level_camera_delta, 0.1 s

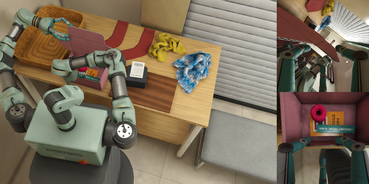R -323 1245 777, 11 94 33, 69 16 -70, 76, tips 0 -46 147, 40 23 147, -40 23 147. L -349 1045 944, 94 28 -19, 29 -39 87, 77, tips 0 47 146, 40 -23 147, -40 -23 147. Base. Camera 2128, 3 87 49, 100 -4 0

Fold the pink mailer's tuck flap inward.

R499505496500500500501t500500500i500500500m500500500 L502503486532500491501t500500500i500500500m500500500 B500500500
